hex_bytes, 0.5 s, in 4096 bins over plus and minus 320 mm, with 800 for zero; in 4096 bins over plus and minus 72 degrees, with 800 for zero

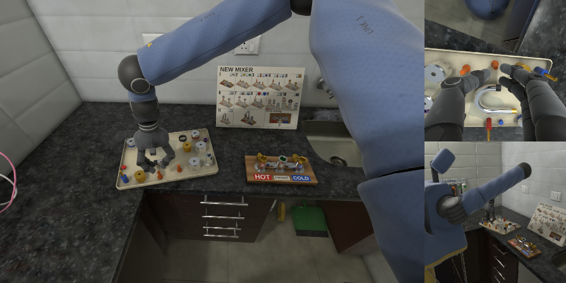R -209 546 434, -5 100 -6, -97 -7 -23, 16, tips 0 -20 177, 15 19 178, -15 19 178. Base. Head -6 44. Camera 619, 0 70 72, 100 0 0

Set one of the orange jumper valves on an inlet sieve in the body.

7F780189E800800800E52800800800800800800800800800800800800800800
